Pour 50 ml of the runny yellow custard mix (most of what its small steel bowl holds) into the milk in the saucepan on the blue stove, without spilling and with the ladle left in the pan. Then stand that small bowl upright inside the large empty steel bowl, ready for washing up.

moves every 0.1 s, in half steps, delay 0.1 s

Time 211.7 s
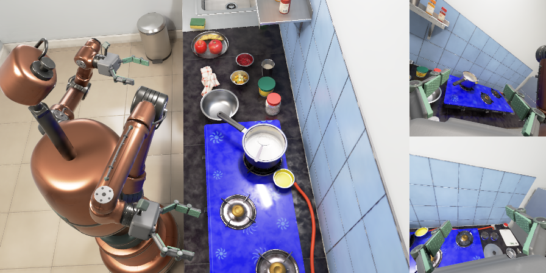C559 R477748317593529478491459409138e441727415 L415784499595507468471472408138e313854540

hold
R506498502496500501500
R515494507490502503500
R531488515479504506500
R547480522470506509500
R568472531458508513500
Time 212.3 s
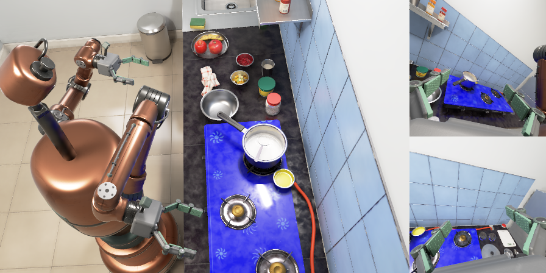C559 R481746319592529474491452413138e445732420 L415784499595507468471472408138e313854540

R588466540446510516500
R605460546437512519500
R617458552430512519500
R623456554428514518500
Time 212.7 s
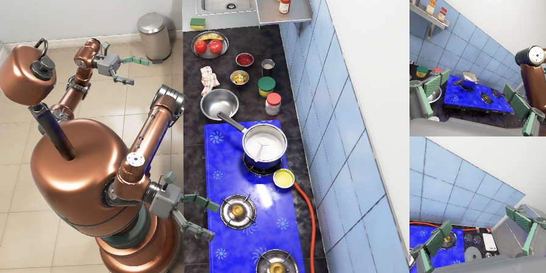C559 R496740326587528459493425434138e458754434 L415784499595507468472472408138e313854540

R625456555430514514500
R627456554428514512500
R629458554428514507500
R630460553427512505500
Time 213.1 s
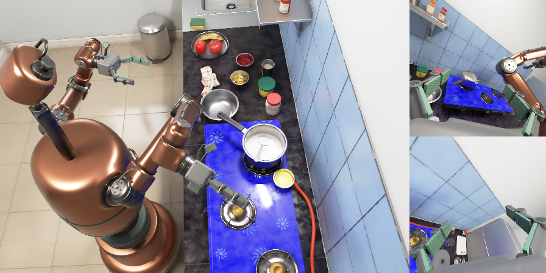C559 R519732335580514442497404472138e470782440 L415784499595507468472472408138e313854540

R628460552426512500500
R621460549425510496500
R615460547424508493500
R608462543425506489500
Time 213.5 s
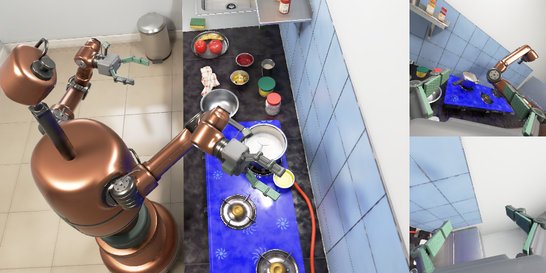C559 R541726344576488436499401517138e479807434 L415784499595507468471472408138e313854540

R603462539426504488500
R593462536426500488500
R583460535424500487500
R572458531424500487500
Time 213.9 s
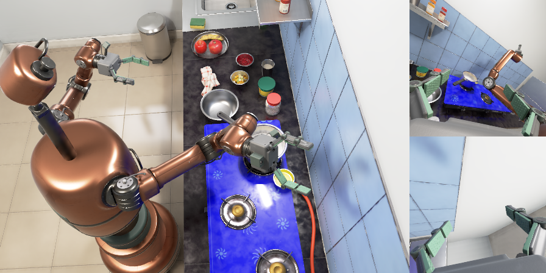C559 R560719352573457447495419558138e488826419 L415784499595507468471472408138e313854540

R564458528424500487500
R557460526426500488500
R549462525424500487500
R538468525424500487500
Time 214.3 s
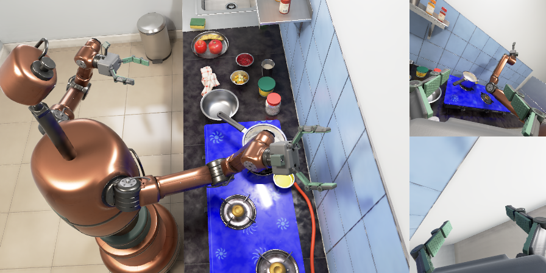C559 R572713357569433471491453588138e495837391 L415784499595507468471472408138e313854540

R528474524424502487500
R518488527424504487500
R511502531425504485500
R504526539425504485500
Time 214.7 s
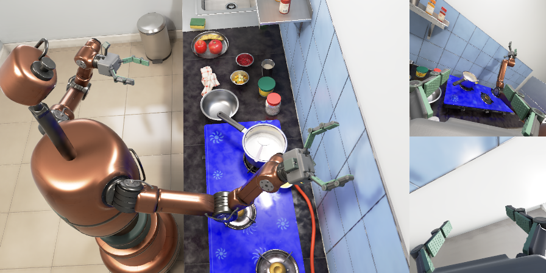C559 R578710361563422503492497600138e495839356 L415784499595507468471472408138e313854540

R498548544424502487500
R494576549425502489500
R490596554425500491500
R489616557425500489500
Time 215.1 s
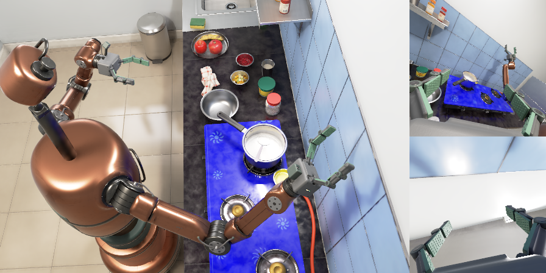C559 R578720368558427536495541591138e486838329 L415784499595507468471472408138e313854540

R486628559424498489500e448494411
R485636556424498487500e455492428
R485638556425496485497e461488440
R483638551426494481500
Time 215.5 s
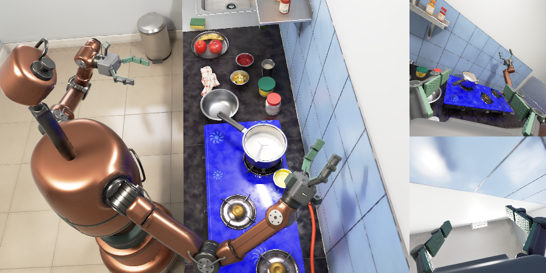C559 R576744378554446565499577564138e477837315 L415784499595507468471472408138e313854540

R481638549427494477496
R483636545429494474500
R482634540429492472500
R480628535430490470500
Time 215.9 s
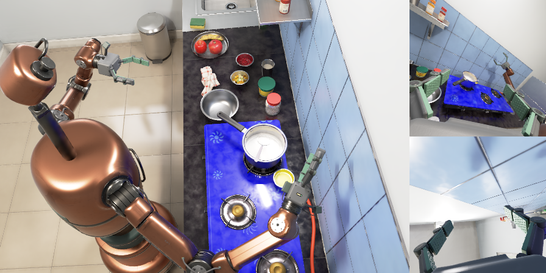C559 R574768387547473584510596526133e473835309 L415784499595507468471472408138e313854540

R480624529432490469497
R479620525434490465500
R478616520436488464500
R477610518438486460500
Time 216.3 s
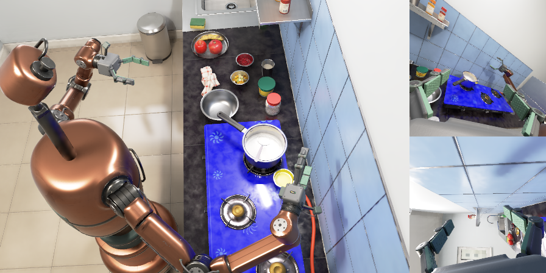C559 R570790392539501592530595487130e472832306 L415784499595507468471472408138e313854540

R477602513440484459497
R476600509440482459500
R477596507442480459500
R475596504443478457500
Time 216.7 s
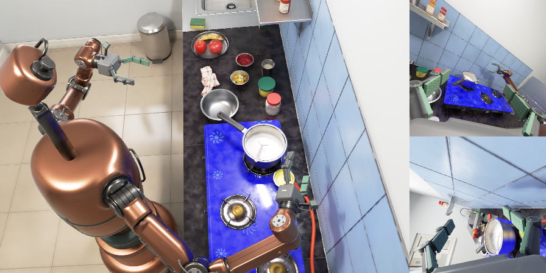C559 R566809394534525591554573459127e470828304 L415784499595507468471472408138e313854540

R476596502445476458496
R476598502445472458500
R478602503446470459497
R479610506448468459500
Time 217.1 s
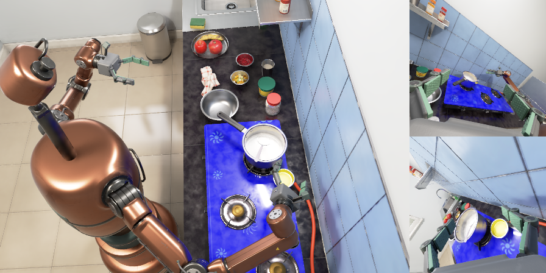C559 R562826395530547583577540450122e470826303 L415784499595507468471472408138e313854540

R482620511450468462500
R487622519458472469500
R494618525468478476500
R499598527479484487500
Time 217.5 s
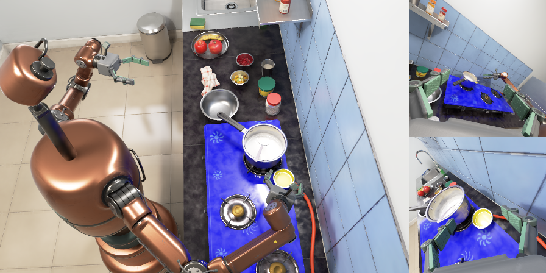C559 R559847397528563572591507459121e470827303 L415784499595507468471472408138e313854540

R503572522488492492500
R504540514
R502520507
hold
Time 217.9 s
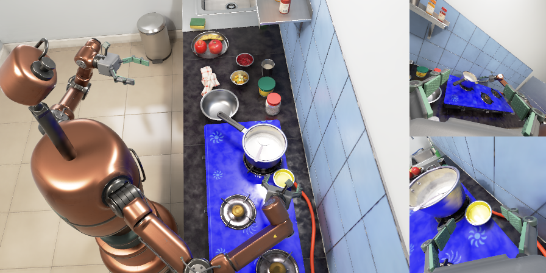C559 R560860401528567569593500463121e472829305 L415784499595507468471472408138e313854540

hold
hold
R502508507
R504520514499500502495
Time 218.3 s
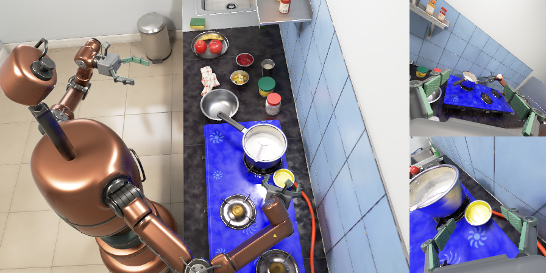C559 R560860401528567569593500463121e472829306 L415784499595507468471472408138e313854540

R508536526
R511544535502500501491
R512548538
R513542536500500500500
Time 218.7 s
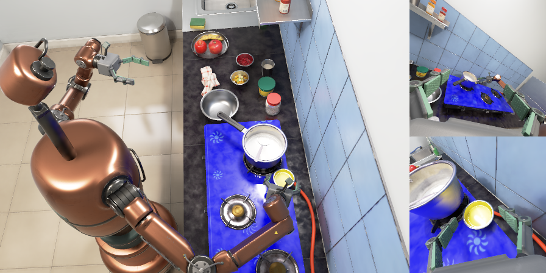C559 R562868407527567569593501463112e474834310 L415784499595507468471472408138e313854540

R511532531
R508522526
R506514515
R503504505501500498497
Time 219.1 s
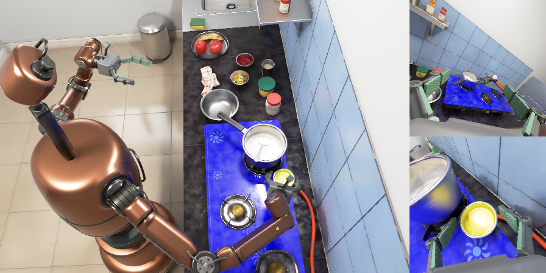C559 R564873411527567569593501463112e477836314 L415784499595507468471472408138e313854540

R500500500
R498498499500500500460
R497498501500500500460
R500500500500500500460
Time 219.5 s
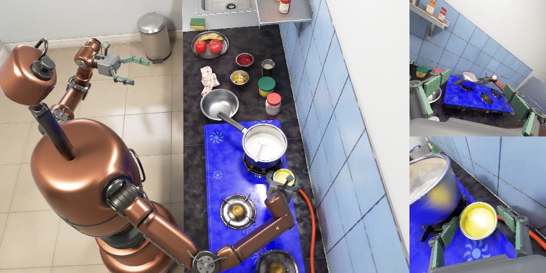C559 R564873411527567569593500463098e477836314 L415784499595507468471472408138e313854540

R500500500500500500460
R500500500500500500490
R500500500500500500490
R500500500500500500490
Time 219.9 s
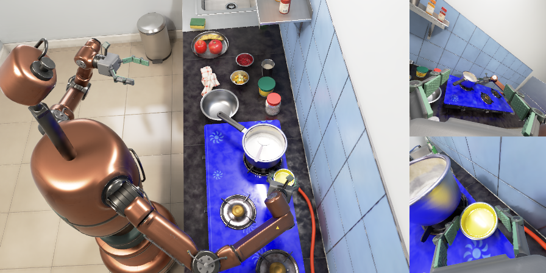C559 R564873411527567569593500463095e477836314 L415784499595507468471472408138e313854540

hold
hold
hold
hold
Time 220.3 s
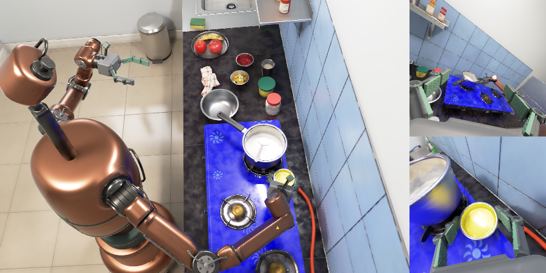C559 R564873411527567569593500463095e477836314 L415784499595507468471472408138e313854540

R501490498
R502476494
R506450487
R508428484
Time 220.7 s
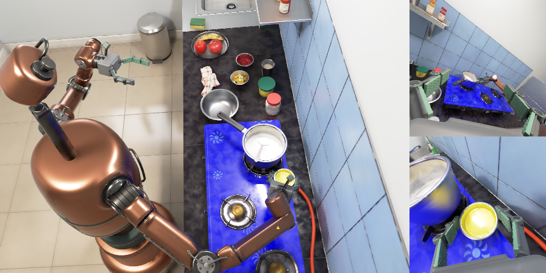C559 R564869410527567569593501463095e477834313 L415784499595507468471472408138e313854540

R508412482
R507404485500502500500
R505398491501506498500
R500396500501508498500
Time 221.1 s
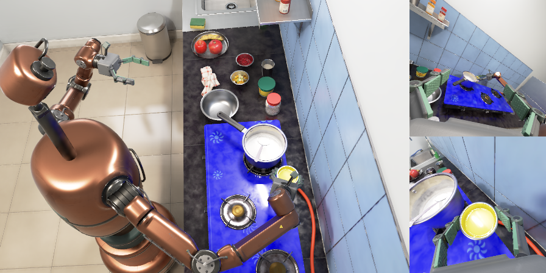C559 R566853408528567569593500462095e478825312 L415784499595507468471472408138e313854540

R486400516500514500500e501440492
R469414534500518500500
R455438552500524500500
R442462565500526500500
